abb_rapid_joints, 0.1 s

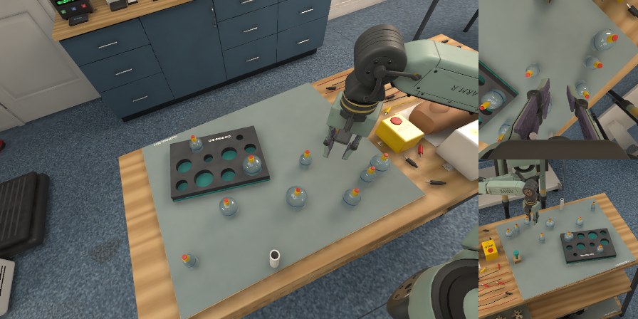R joints 69 107 -61 121 -59 104 -74, 572 -16 154, 1 0 -100, -71 -71 -1, 31. Torso joints 571. Base. Camera 296 251 624, 57 -5 -82, -25 -96 -11
MoveAbsJ [68.7,107.2,-60.5,121.3,-59.3,104.0,-73.9], vmax, fine, tool0;
g_MoveTo 30.6;
Set_torso [571.4];
Set_base [0.0,0.0,0.0];

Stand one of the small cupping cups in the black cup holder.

MoveAbsJ [78.7,107.2,-59.8,124.1,-58.0,103.5,-81.2], vmax, fine, tool0;
Set_base [-0.2,-0.3,0.0];
